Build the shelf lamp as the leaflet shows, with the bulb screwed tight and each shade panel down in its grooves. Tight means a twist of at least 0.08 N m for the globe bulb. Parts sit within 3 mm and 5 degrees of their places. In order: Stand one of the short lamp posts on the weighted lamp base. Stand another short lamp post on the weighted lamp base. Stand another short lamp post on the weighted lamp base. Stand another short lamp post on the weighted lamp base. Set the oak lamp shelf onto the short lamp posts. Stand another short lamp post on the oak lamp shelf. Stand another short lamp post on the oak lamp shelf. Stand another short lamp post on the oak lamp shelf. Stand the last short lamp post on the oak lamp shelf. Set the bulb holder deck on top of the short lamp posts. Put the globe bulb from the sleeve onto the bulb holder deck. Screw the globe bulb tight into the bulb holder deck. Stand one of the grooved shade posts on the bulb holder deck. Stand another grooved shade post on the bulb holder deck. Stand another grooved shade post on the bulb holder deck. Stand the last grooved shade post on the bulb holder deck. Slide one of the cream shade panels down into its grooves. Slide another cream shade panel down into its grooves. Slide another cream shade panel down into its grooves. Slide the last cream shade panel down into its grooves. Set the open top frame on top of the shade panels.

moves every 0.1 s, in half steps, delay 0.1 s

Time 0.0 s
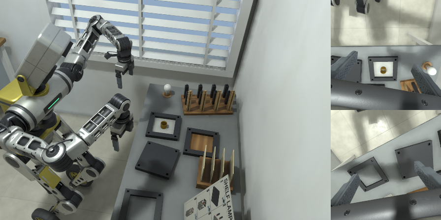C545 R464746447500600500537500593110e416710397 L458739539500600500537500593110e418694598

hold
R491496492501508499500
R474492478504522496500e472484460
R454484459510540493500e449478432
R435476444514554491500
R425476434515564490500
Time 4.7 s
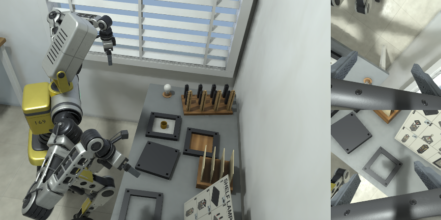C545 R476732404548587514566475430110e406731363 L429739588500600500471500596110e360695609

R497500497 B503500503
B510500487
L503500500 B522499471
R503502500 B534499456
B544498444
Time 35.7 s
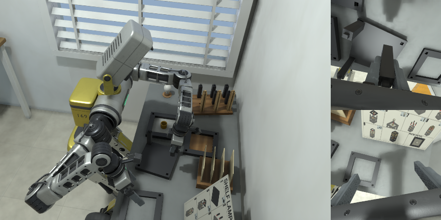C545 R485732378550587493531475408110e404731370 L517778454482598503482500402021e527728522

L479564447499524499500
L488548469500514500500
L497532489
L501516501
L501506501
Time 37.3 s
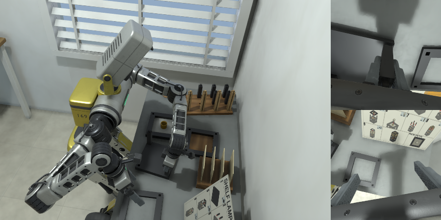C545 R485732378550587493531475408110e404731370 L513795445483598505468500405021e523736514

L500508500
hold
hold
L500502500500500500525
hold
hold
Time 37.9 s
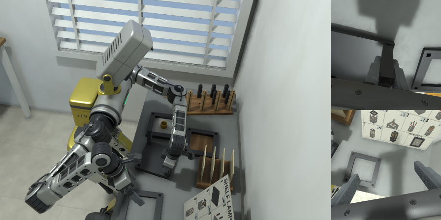C545 R485732378550587493531475408110e404731370 L513796445483598506468500405027e523737514

hold
hold
hold
L500474500
L500448500e506466500
L500424500
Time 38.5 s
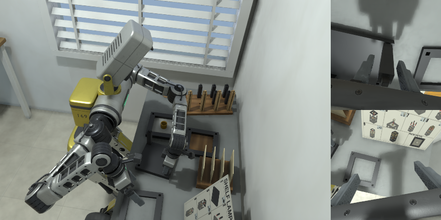C545 R485732378550587493531475408110e404731370 L513791445483598505468500405046e524734514

L501408501500498500500
L510402515500492500500
L519406535500486500500
L533428559500476500500
L544452575501466501500e526478583
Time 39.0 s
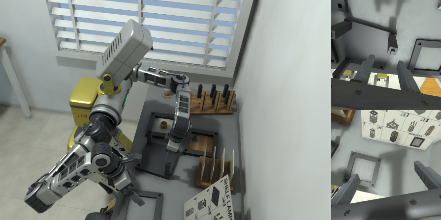C545 R485732378550587493531475408110e404731370 L516769450484599504475499403046e526724518

L552476588501462501500e524486597
L553490592500460500500
L555500593500458500500
L555500593501458501500
L555500593501460501500
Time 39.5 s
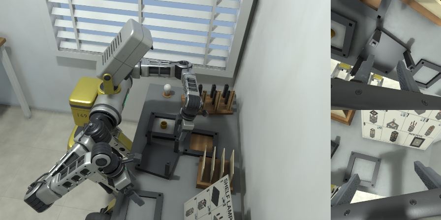C545 R485732378550587493531475408110e403731371 L531764476483598497515499401046e531722549

L555498593503460500500
L555498593501460499500e483496588
L555498593500460500500e480496583
L555496593500460500500e475498578
L556496592500458500500e472502573
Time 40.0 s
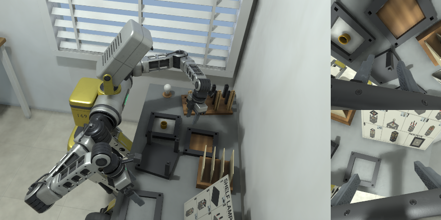C545 R485732378550587493531475408110e404731370 L545763501485599491551500414046e526722572

L558498593500458500500e471502566
L556500595501460501500e470498557
L556498595501460501500
L555498593501460499500
L555498593501460499500
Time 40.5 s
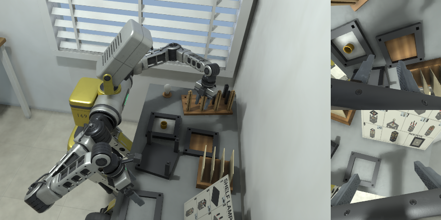C545 R485732378550587493531475408110e403731370 L560763527489598486579500439046e518722587

L558498593500458500500
L558498593500458500500
L556498595501460499500
L556498595501460499500e488492513
L556498595500458500500e494488506
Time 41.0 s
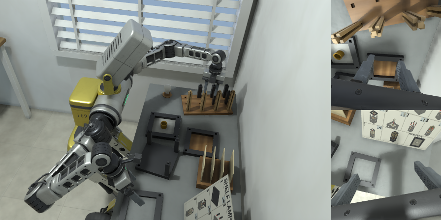C545 R485732378550587493531475408110e403731370 L573762550495598483595500469046e514723592

L558500593500458500500
L555510590501460499500
L546536574501468499500
L534564554501478499500
L518570528501488499500
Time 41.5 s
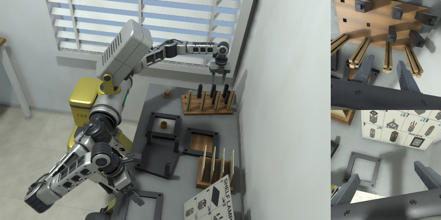C545 R485732378550587493531475408110e404731370 L586767573500598482600500503046e514722591

L506556508
L501530501
hold
hold
hold
L499516499
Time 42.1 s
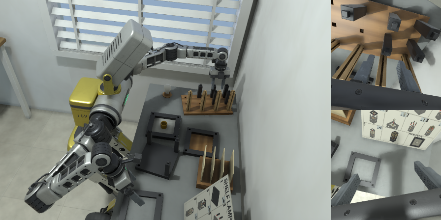C545 R485732378550587493531475408110e404731370 L588777575502598483600499506046e515726591

L500534500500498503500
L500550500
L501556499
L500560500
L500558500e498518496
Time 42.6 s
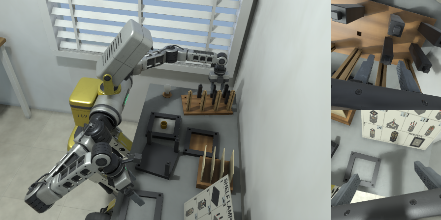C545 R485732378550587493531475408110e404731370 L587788575501599483600501507046e515732589

L500550500e498516496
L500536500e501512496
L500520500
hold
hold
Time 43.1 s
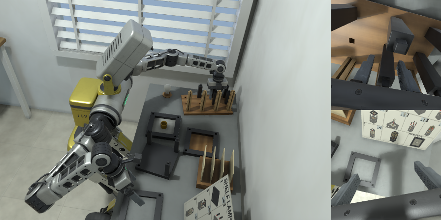C545 R485732378550587493531475408110e404731370 L587798575501599483600501507046e516734588

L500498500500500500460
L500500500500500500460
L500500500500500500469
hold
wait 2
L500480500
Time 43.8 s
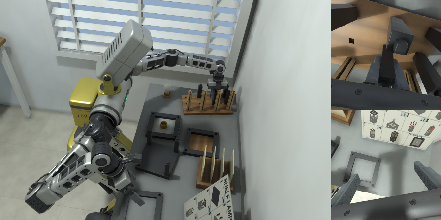C545 R485732378550587493531475408110e404731370 L587798575501599483600501507021e516734588

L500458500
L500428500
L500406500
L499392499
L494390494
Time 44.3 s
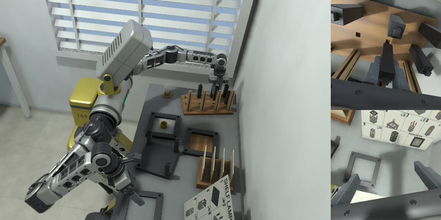C545 R485732378550587493531475408110e404731370 L587781575501599483600500507022e515727590

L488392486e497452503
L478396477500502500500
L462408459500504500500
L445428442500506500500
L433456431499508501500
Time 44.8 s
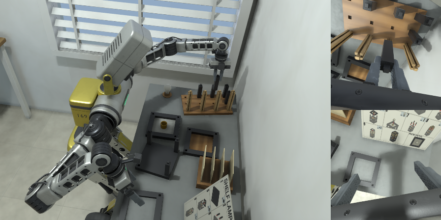C545 R485732378550587493531475408110e404731370 L583756569501599483600500506021e513718593

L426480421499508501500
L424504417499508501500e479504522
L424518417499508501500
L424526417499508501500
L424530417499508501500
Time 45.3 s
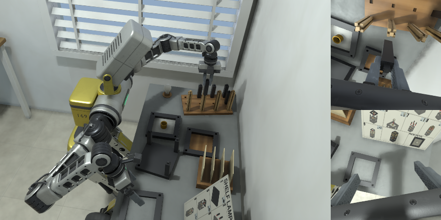C545 R485732378550587493531475408110e404731370 L564751549500599483600499499021e508718598

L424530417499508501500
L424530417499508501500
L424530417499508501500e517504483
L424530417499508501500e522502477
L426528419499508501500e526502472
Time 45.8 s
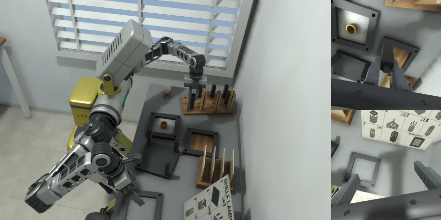C545 R485732379550587493531475408110e404731370 L542760525499599484600500491021e510721596

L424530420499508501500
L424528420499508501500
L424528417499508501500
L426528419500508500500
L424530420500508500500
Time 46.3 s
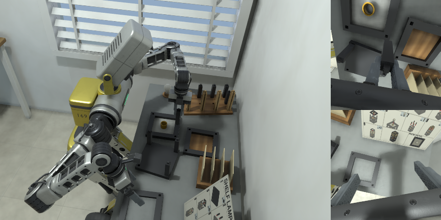C545 R485732379550587493531475408110e404731370 L525766505497599483599500485021e519722586

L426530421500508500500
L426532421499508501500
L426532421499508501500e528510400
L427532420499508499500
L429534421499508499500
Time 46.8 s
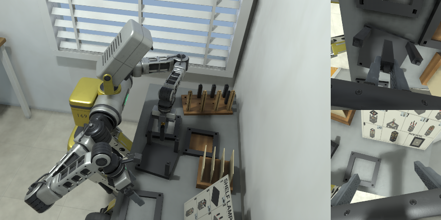C545 R485732379550587493531475408110e404731370 L503776482496599484597500477021e530726555

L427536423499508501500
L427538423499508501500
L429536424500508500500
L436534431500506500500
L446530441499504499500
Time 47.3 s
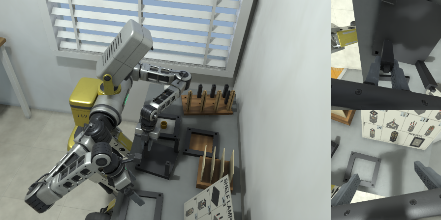C545 R485732378550587493531475408110e404731370 L484786461495599484595500470021e528732526

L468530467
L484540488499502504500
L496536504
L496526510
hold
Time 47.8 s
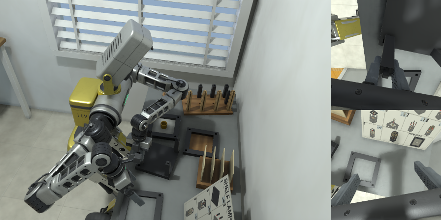C545 R485732379550587493531475408110e403731370 L479789453498598482595497468022e526733519

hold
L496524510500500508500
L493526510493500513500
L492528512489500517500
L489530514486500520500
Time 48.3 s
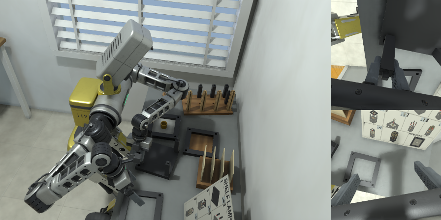C545 R485732378550587493531475408110e404731370 L479789453496597478595497468022e526735522

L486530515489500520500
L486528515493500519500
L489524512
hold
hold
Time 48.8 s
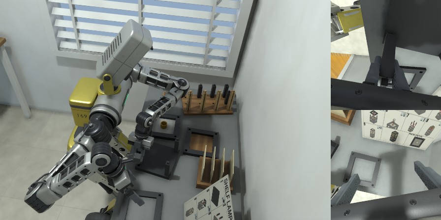C545 R485732379550587493531475408110e404731370 L478791454487593466595502468021e528741531

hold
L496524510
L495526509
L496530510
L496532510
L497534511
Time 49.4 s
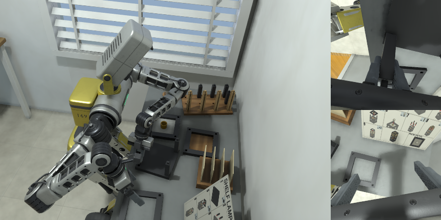C545 R485732379550587493531475408110e404731370 L478792453487593466595502468022e527741531

L500500500500500500500
hold
hold
hold
hold
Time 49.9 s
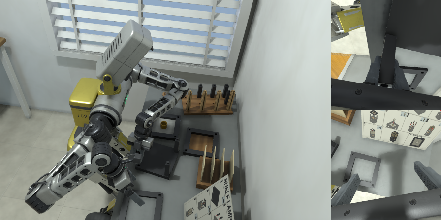C545 R485732379550587493531475408110e404731370 L477792453486593466595502468021e527741531

hold
L501496501
L501492501
hold
hold
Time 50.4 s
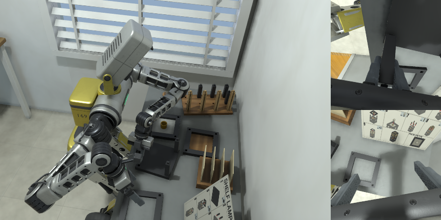C545 R485732378550587493531475408110e404731370 L478791454487593465595502468021e528741531

hold
L500500497494500500500
L498500496489500503500
L498500496480500506500
L497500494476500508500
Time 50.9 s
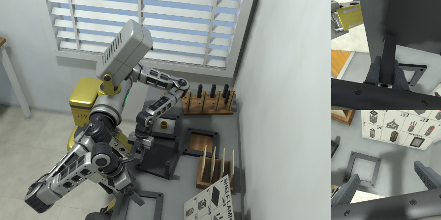C545 R485732378550587493531475408110e404731370 L477791453485590458595501468021e528743535

L498500496478500506500
L498500496485500505500
hold
L500500500497500500500
hold
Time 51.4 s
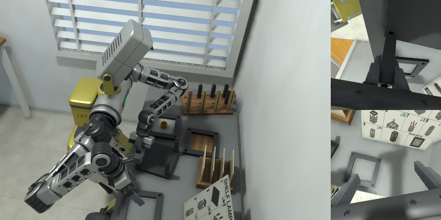C545 R485732378550587493531475408110e404731370 L477791452482583448595500468021e527747541

hold
L500502500
L500504500
L500506500
L500508500
